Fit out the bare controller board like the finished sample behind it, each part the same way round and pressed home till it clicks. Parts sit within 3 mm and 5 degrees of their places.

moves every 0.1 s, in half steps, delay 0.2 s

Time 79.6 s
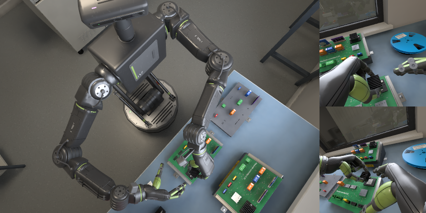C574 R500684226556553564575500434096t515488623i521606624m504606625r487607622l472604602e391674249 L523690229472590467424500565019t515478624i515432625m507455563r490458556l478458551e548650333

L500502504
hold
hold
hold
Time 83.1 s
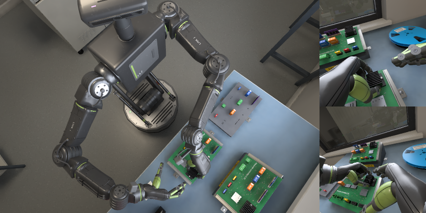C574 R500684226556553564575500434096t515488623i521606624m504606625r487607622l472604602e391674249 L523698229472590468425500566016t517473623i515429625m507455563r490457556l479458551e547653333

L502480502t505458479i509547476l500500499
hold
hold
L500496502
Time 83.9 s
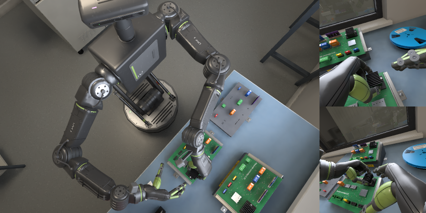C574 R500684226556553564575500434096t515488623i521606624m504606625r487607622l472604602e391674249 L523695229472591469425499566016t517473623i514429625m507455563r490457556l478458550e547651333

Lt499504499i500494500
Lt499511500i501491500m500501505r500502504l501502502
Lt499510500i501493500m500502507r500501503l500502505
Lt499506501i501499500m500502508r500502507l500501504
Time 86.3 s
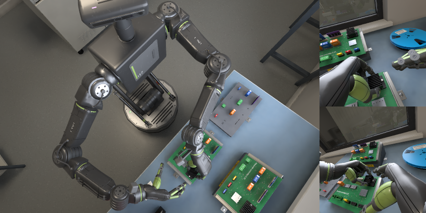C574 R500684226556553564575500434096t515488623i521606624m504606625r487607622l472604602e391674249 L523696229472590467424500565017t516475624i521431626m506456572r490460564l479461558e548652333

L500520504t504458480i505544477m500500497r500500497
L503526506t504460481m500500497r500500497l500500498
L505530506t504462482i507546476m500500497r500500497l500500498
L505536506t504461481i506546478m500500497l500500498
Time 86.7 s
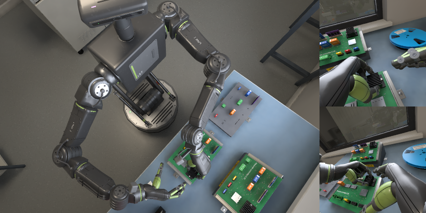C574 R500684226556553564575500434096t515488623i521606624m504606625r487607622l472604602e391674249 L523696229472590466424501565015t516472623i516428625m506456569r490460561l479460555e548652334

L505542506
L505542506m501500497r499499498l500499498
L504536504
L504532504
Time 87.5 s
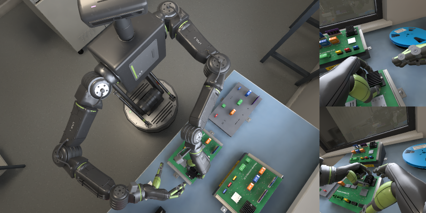C574 R500684226556553564575500434096t515488623i521606624m504606625r487607622l472604602e391674249 L523698230472590466424501566015t518471623i517427625m507456563r490459556l478459551e549653334

L506482501
hold
hold
hold
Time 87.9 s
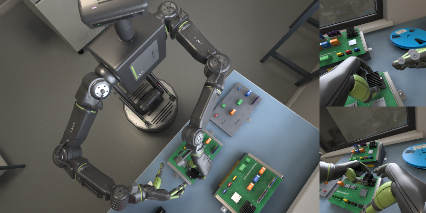C574 R500684226556553564575500434096t515488623i521606624m504606625r487607622l472604602e391674249 L523695229472590467424500565015t516471623i516427625m507455563r490457556l478458551e548652333

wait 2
L498496502t505461480i507546478
hold
L498498502
hold
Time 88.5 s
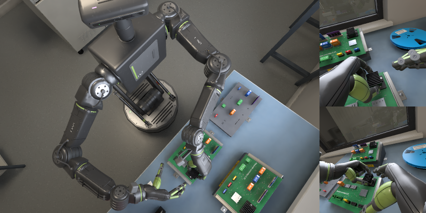C574 R500684226556553564575500434096t515488623i521606624m504606625r487607622l472604602e391674249 L523695229472590467424501565015t516471623i515427625m507455563r490457556l478458551e548651333

hold
hold
L499498506494504501500
L495498509490508503500
L497500506
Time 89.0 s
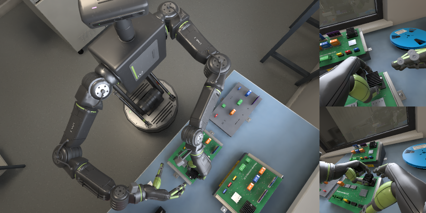C574 R500684226556553564575500434096t515488623i521606624m504606625r487607622l472604602e391674249 L523695229472590467424501565015t517471623i515427625m507455563r490457556l478458551e548651333

L500500504
L500500502
L498502502
L498502504
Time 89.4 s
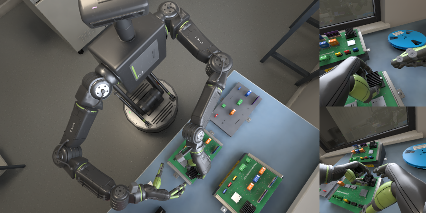C574 R500684226556553564575500434096t515488623i521606624m504606625r487607622l472604602e391674249 L522696230470588464426502568015t517471623i515427625m507455563r490457556l478458551e550653335

L500502504
L502504504
L500504502
hold
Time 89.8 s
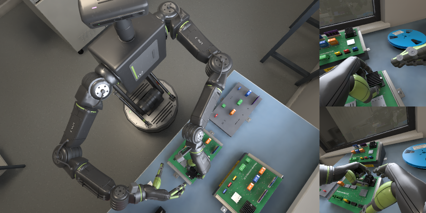C574 R500684226556553564575500434096t515488623i521606624m504606625r487607622l472604602e391674249 L522697230470588464426502568015t517471623i515427625m507455563r490457556l478458551e550653335

hold
hold
Lt502479493i504525493
L500498502t500499500i500501500
L502498502t500502500i500498500
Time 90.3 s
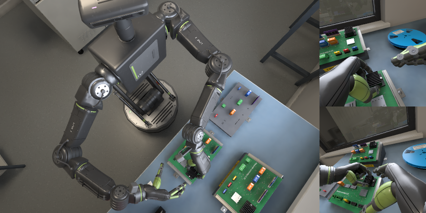C574 R500684226556553564575500434096t515488623i521606624m504606625r487607622l472604602e391674249 L522697230470588464426502568015t517471623i515427625m507455563r490457556l478458551e550654335

L502496500t500503500i499496500
Lt499511500i499492500m500501503r500501502l500501501
L500494502t499512500i500492500m500501506r500504503l501502505
L500484504t498510500i500498500r500501505l500501503
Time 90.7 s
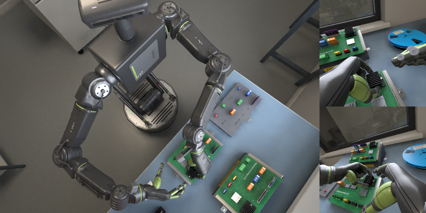C574 R500684226556553564575500434096t515488623i521606624m504606625r487607622l472604602e391674249 L523697229470588464426502568020t517475623i515425625m507455563r490457556l478458551e550654335

L500470504t499503501i501503501m500500506r500501504l501502506
L500462502m500500506r500500507
L498462504i500502500r500501505
L491474509508500497500r500500504l500500502
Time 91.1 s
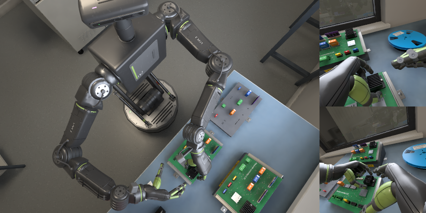C574 R500684226556553564575500434096t515488623i521606624m504606625r487607622l472604602e391674249 L523694229470588464426502568033t515486624i515420625m507456569r490459560l478460555e550652335

L483486514516502495500
L478496518522502494500r500500501l500500501
L478498518522500494500
L483500514516500497500
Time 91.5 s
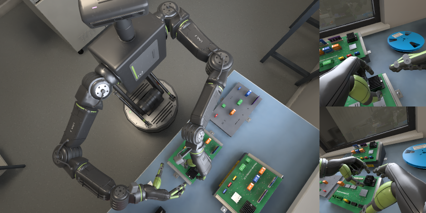C574 R500684226556553564575500434096t515488623i521606624m504606625r487607622l472604602e391674249 L521689231471591469427500568030t515485625i515422625m507456574r490460565l478461559e549648334

L491502511510500497500
hold
L498498504
hold
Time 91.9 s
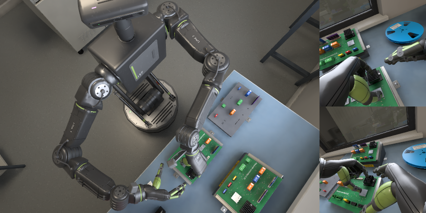C574 R500684226556553564575500434096t515488623i521606624m504606625r487607622l472604602e391674249 L517690234474595481427494568030t515485625i515422625m507456574r490460566l478461559e544645331

hold
L500504502
L500512504
L500514504
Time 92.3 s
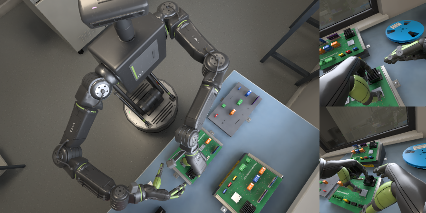C574 R500684226556553564575500434096t515488623i521606624m504606625r487607622l472604602e391674249 L517691234474595481427494568030t515485625i515422625m507456574r490460566l478461559e544645331

L500518504
L498524504
L499530506
L499536506i499499501
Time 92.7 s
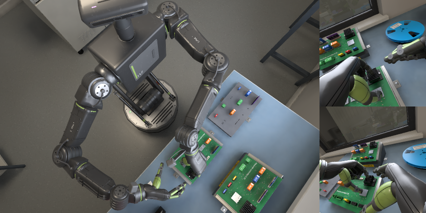C574 R500684226556553564575500434096t515488623i521606624m504606625r487607622l472604602e391674249 L518691234475595480427496568030t515485625i516423625m507456574r490460566l478461559e545646331

L499542506506500503500
L497550506i499498502
L497554506i498497502
Li498496502
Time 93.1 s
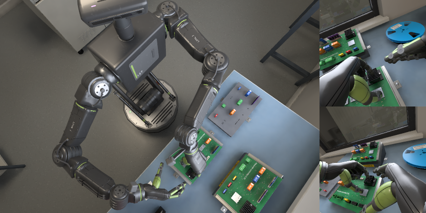C574 R500684227556553564575500434096t515488623i521606624m504606625r487607622l472604602e391674249 L518692234477595477427499568029t515485625i516425624m507456574r490460566l478461559e545646331

hold
Li497495502
hold
Li497494502
L496542504i497493502
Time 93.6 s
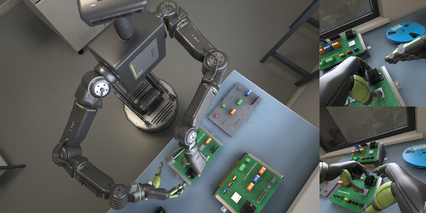C574 R500684227556553564575500434096t515488623i521606624m504606625r487607622l472604602e391674249 L518692234478595476426500568029t515485625i516425625m507456574r490460566l478461559e545646331

L496530504i496493502
L496518502i497493501
L498506502i497493500
L500494502
L502482502
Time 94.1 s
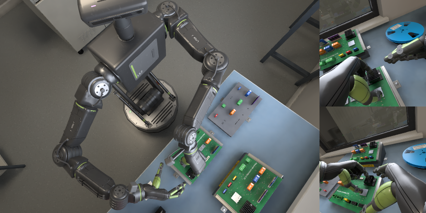C574 R500684227556553564575500434096t515488623i521606624m504606625r487607622l472604602e391674249 L517691234477595478427498568030t515485625i514423627m507456574r490460566l478461559e544646331

L502480504i500497500
Li502503499
Li502505499
hold
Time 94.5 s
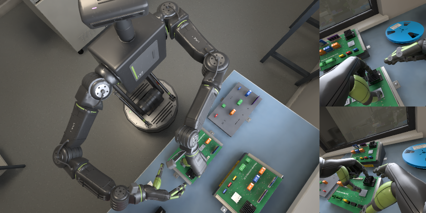C574 R500684226556553564575500434096t515488623i521606624m504606625r487607622l472604602e391674249 L517689234475595481427494568033t515485625i513417626m507456574r490460566l478461559e544644331

L500496504t500494500i501506500
L505488508t500488500i501512500
L516476517i500512500
L533474531498498500500t499489500i500512500
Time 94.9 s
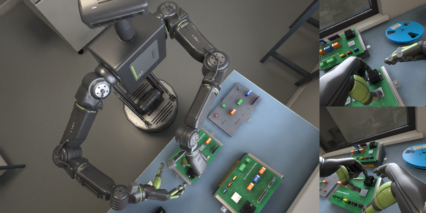C574 R500684226556553564575500434096t515488623i521606624m504606625r487607622l472604602e391674249 L517688234475595482427493568027t515482625i515424626m507456574r490460566l478461559e545643331

L551476548t500496499i501506499e550498538
L566482562498498500500t501481494i503520493m500500498r500500498l501500498
L575488569498496500500t501496499i501506499m499500500r499500500l501500500
L579492573498496500500t502482494i503518494m499500499r500500498l500500499
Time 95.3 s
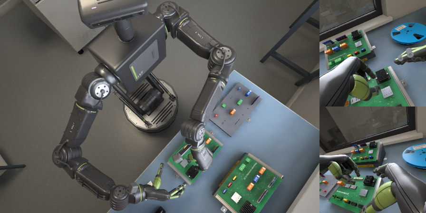C574 R500684226556553564575500434096t515488623i521606624m504606625r487607622l472604602e391674249 L524684240475595480426494567010t515471625i515436626m507456574r490460566l478461559e552642337

L579494575498498500500t499506503i498491504m500500502r500500501l500500501
L579496575496498498500t500494498i500505498m501500500r500500499
L579498575496496498500t499508503i498490503m500500501r500500501
L581500575498496500500r500500501
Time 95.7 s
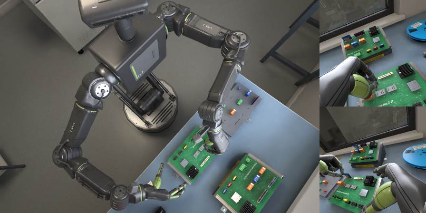C574 R500684226556553564575500434096t515488623i521606624m504606625r487607622l472604602e391674249 L541682255476594478424496565000t516460622i517448623m506456573r490460565l479461558e566642353

L581500575498496500500
L579502575498496500500
L579506575498496500500
L581508575
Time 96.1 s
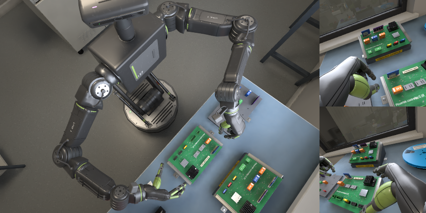C574 R500684226556553564575500434096t515488623i521606624m504606625r487607622l472604602e391674249 L559682271477594474422498563004t515467624i516440625m506456574r490460566l479461559e576644372

L581508575498498498500
L581508573496496498500
L579510573496496500500
L579514575498496500500
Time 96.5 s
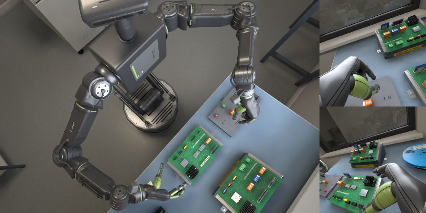C574 R500684226556553564575500434096t515488623i521606624m504606625r487607622l472604602e391674249 L579684288478593472421500561006t515468625i516439625m506456574r490460566l479461559e580647396

L579516573498496498500
L575520569498496498500
L566524562496496500500
L551532548
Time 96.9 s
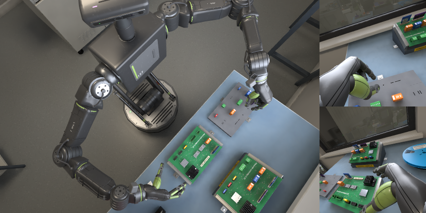C574 R500684226556553564575500434096t515488623i521606624m504606625r487607622l472604602e391674249 L597688304480593469419502559006t515468625i516439625m506456574r490460566l479461559e579650412

L533536531
L513534515
L503526506
L498512502
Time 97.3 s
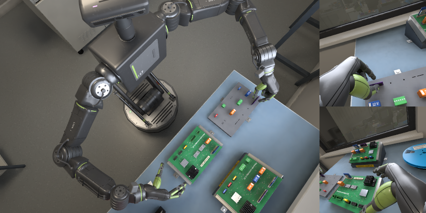C574 R500684226556553564575500434096t515488623i521606624m504606625r487607622l472604602e391674249 L606694312479592467418502558006t515468625i516439625m506456574r490460566l479461559e577653417

hold
hold
hold
L500498500
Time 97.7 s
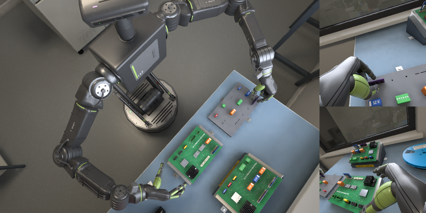C574 R500684226556553564575500434096t515488623i521606624m504606625r487607622l472604602e391674249 L606698313480592468418502557006t515468625i516439625m506456574r490460566l479461559e577654418

Lt500494500i501505500
L500500498
L502500498t500494500i501505500
Lt500494500i500505500
Lt500495500i500505500
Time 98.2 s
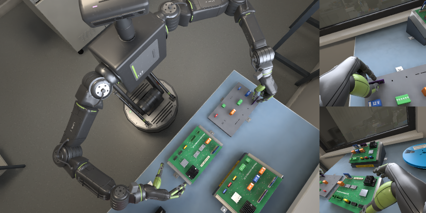C574 R500684226556553564575500434096t515488623i521606624m504606625r487607622l472604602e391674249 L607698312480592468418502557000t515463625i517443626m506456574r490460566l479461559e577654417

Lt500495500i500505500
Lt500494498i501506498
L498498502t501491496i502509496m500500497r500500498l500500498
L498490500t501487495i502511496r500500497
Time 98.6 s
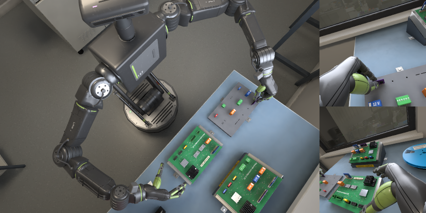C574 R500684226556553564575500434096t515488623i521606624m504606625r487607622l472604602e391674249 L607698312480592467418502557000t515460625i516446626m506456574r490460566l479461559e577654417

L496476498t502482495i502511496m500500497l501500497
L487464489t502480494i502511496m500500497r500500497
L471458473t502479493i502512495m500500497r500500497l501499498e506480479
L453456452t502478493i501513495m500500497l500499498
